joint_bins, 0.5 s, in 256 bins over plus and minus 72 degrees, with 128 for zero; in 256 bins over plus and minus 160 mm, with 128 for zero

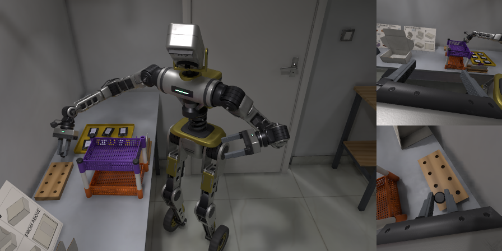R joints -3 63 2 86 -98 52 -31, 474 -482 109, 61 22 -77, 34 -94 0, 26. L joints -30 36 64 132 -55 83 -53, 274 310 345, 56 -79 -27, -83 -54 -14, 110. Torso joints 473. Base. Camera 1125 687 1070, -70 -45 -56, -54 84 -1

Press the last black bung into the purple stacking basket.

127 128 129 128 128 128 128 0 128 128 128 128 128 128 128 255 128 93 130 114
